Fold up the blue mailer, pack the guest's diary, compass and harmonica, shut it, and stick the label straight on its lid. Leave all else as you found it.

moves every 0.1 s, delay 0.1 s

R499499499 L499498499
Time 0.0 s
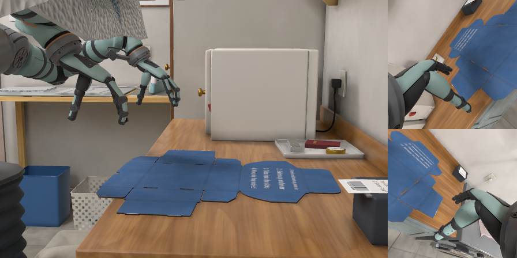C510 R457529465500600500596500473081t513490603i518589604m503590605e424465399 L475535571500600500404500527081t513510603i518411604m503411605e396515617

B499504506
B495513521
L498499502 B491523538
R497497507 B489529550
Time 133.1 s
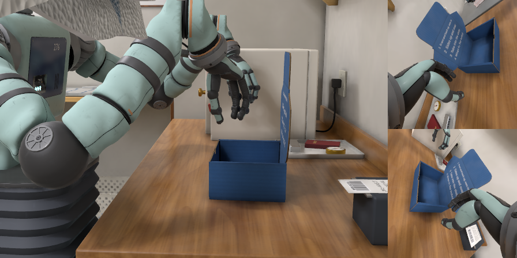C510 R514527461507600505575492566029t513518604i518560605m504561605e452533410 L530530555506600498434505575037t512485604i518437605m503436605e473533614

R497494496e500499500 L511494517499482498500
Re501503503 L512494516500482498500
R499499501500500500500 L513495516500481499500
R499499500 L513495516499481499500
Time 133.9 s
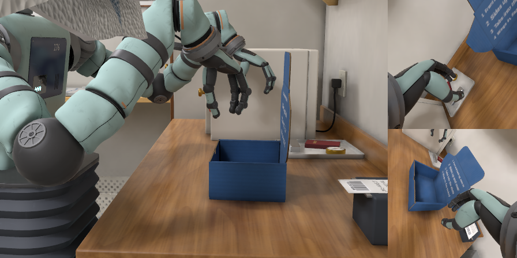C510 R513525459507600505579491561029t513518604i518560605m504561605e451532408 L542527570510599501404510526037t512485604i518437605m503436605e473529618

L513496515499482498500
L513496515500482498500
L513495515499482499500
L513495515499482499500
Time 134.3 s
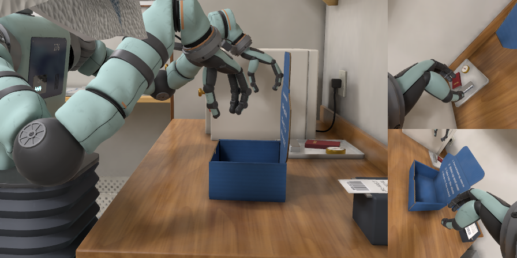C510 R513525459507600505579491561029t513518604i518560605m504561605e451532408 L547526576512599502401512501037t512485604i518437605m503436605e475527618

L513495515500481498500
L512495515500482498500
L511495513499484498500
L507497509500489499500
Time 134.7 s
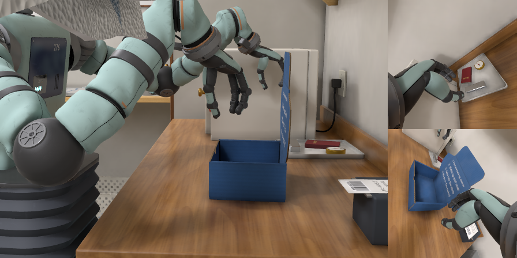C510 R513525459507600505579491561029t513518604i518560605m504561605e451532408 L555524584513599504405513470037t512485604i518437605m503436605e478524615

hold
hold
hold
hold
R499498500
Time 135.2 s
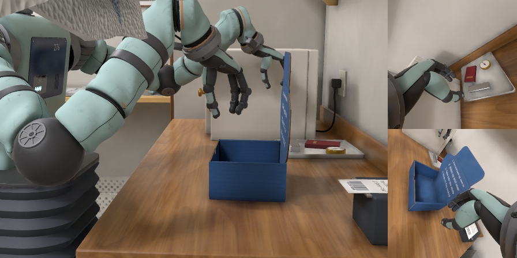C510 R513525459507600505579491561029t513518604i518560605m504561605e451532408 L556524585513599506408514464037t512485604i518437605m503436605e479523614

L499497500
R499498499
L498498500
hold
hold
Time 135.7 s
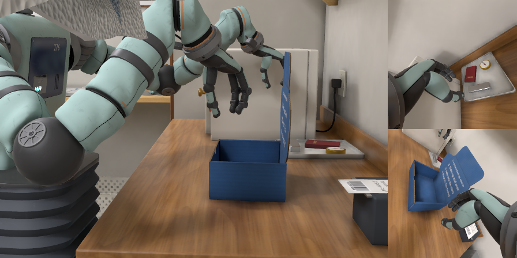C510 R513525459507600505579491561029t513518604i518560605m504561605e451532408 L556523585513599506408514464037t512485604i518437605m503436605e479523614

R499500500e499496496 L499500500
R499506501e494484479 L500507500e503511496
R500515500e491477468 L500516500e505523496
R500523499e492480470 L500523499500499501500e506528498
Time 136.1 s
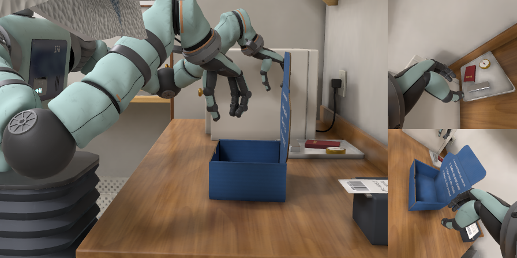C510 R513527459507600505579492561029t513518604i518560605m504560605e449528403 L556526586513599505408514464037t512485604i518437605m503436605e479525613

R500523499501500501500e493485476 L500524499e506527500
R499519499e496488483 L499519500500500500500e505523503
R497513500500500499500e498490487 L497512501e506518505
R496504501e498488491 L496503501500500499500e506508506
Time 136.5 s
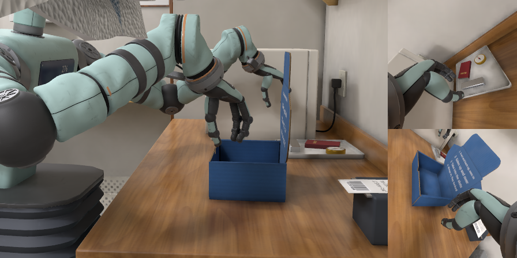C510 R514537459506600505579492561029t513518604i518560605m504560605e446521392 L557536585512599506408513464037t512485604i518437605m503436605e481537614

R497497501e499489496 L497496501e503499504
hold
R498498500
hold
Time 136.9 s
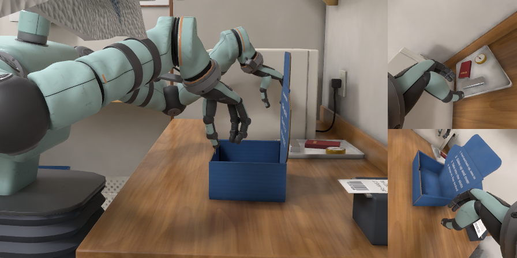C510 R513538459507600505579492561029t513518604i518560605m504560605e445517390 L556537586513599506408514464037t512485604i518437605m503436605e483538616

Lt501501500i500499500m500499500
L505501501498496499500t501506500i500493500m500493500
L514502504496491498500t500512500i500488500m500488500
L520503506495487498500t500516500i500484500m500484500
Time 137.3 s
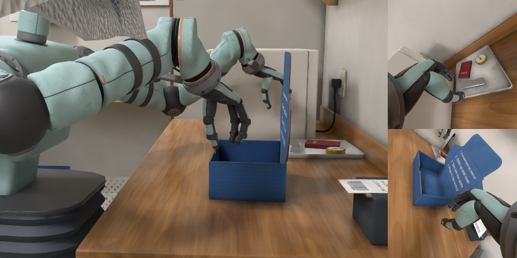C510 R513538459507600505579492561029t513518604i518560605m504560605e445517390 L558538586513599504410514459044t513488604i518433605m503432605e483539615

L523504506494484497500t500516500i500487501m500485500
L524505506494484497500
L525504507494484497500i500495500
L525504507494483496500
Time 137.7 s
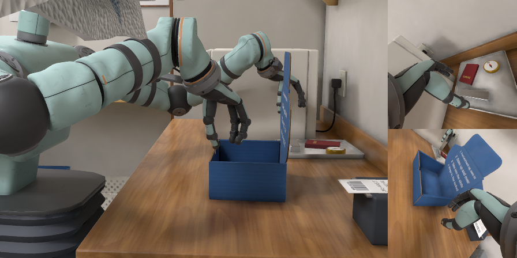C510 R513538459507600505579492561029t513518604i518560605m504560605e445517390 L567540588516599499420512441076t513505604i518417606m503416605e487537609

L524504506494483496500
L524504507494484496500
L524504506494484497500
L524504506494484497500
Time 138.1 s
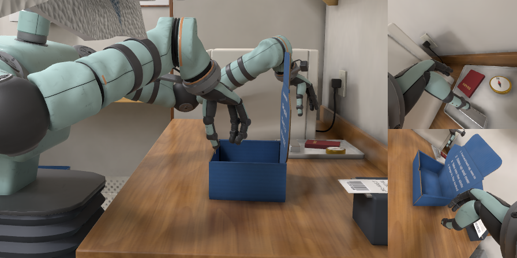C510 R513538459507600505579492561029t513518604i518560605m504560605e445517390 L581543591521597494441508420080t513507604i518415605m503415605e492533602

L524505507494484496500
L523510506494484496500
L521516505495485497500
L514520504496490497500
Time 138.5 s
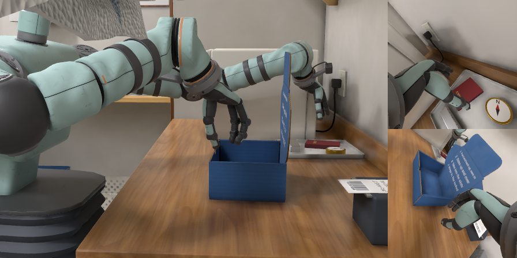C510 R513538459507600505579492561029t513518604i518560605m504560605e445517390 L591546594526596490460502409080t513507604i518415605m503415605e498524591

L504522503499496498500
L498517502
hold
L497500500
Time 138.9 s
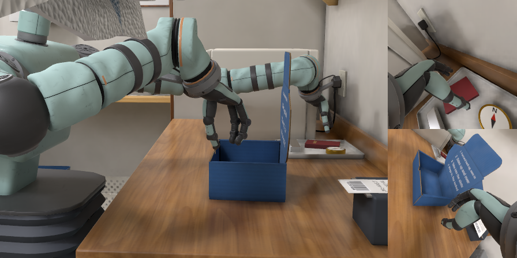C510 R513538459507600505579492561029t513518604i518560605m504560605e445517390 L595556595529595490468500405080t513507604i518415605m503415605e500521584

hold
hold
hold
hold
L496498501
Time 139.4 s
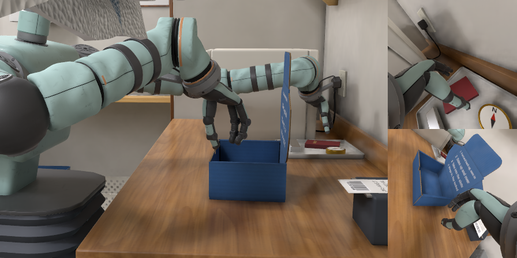C510 R513538459507600505579492561029t513518604i518560605m504560605e445517390 L595556594529595490468500405080t513507604i518415605m503415605e500522584

hold
hold
hold
Le501496501
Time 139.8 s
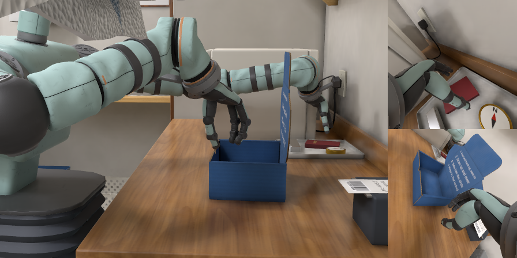C510 R513538459507600505579492561029t513518604i518560605m504560605e445517390 L595556595529595490468500405080t513507604i518415605m503415605e499522585

Le501493504
Le501490504
Le500488502
Le500488501
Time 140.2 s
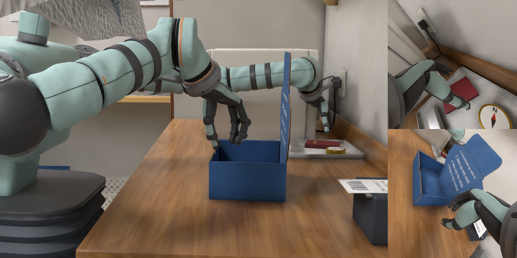C510 R513538459507600505579492561029t513518604i518560605m504560605e445517390 L595556595529595490468500405080t513507604i518415605m503415605e500520587

L496498500e501488500
Le501488499
Le501488497
Le501489496
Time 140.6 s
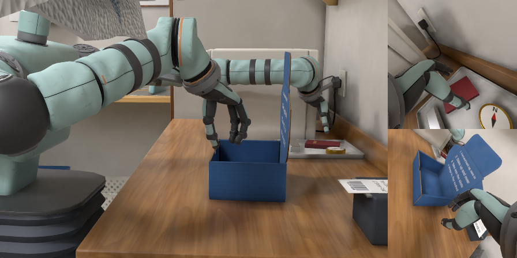C510 R513538459507600505579492561029t513518604i518560605m504560605e445517390 L595556595530595490468500405080t513507604i518415605m503415605e499514589

L497498500e501489494
Le501490493
Le501491493
hold
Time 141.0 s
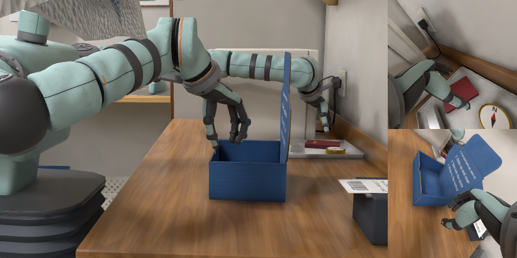C510 R513538459507600505579492561029t513518604i518560605m504560605e445517390 L595556595530595490468500405080t513507604i518415605m503415605e500509589

hold
hold
L497507501
L498516502
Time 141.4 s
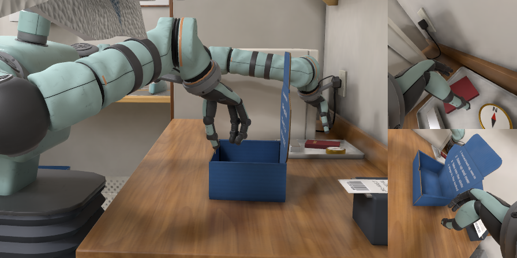C510 R513538459507600505579492561029t513518604i518560605m504560605e445517390 L595556595529595490468500405080t513507604i518415605m503415605e500507588

L498517502
L497515501
L497513500
L497511500
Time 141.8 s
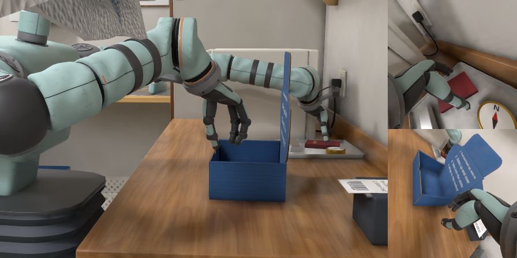C510 R513538459507600505579492561029t513518604i518560605m504560605e445517390 L595563595529595490468500405080t513507604i518415605m503415605e500512587

L497506500
hold
hold
L497499501
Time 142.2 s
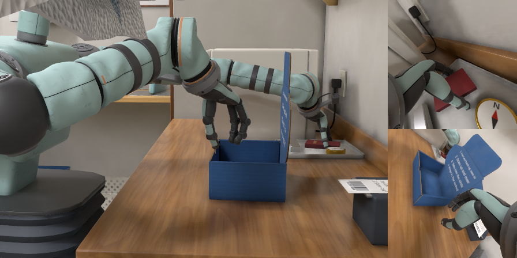C510 R513538459507600505579492561029t513518604i518560605m504560605e445517390 L595566595529595490468500405080t513507604i518415605m503415605e500514585

Lm500499500
hold
Lt500495500i500502500m500503500
Lt500490500i500508500m500509500
Lt500487500i500511499m500513500
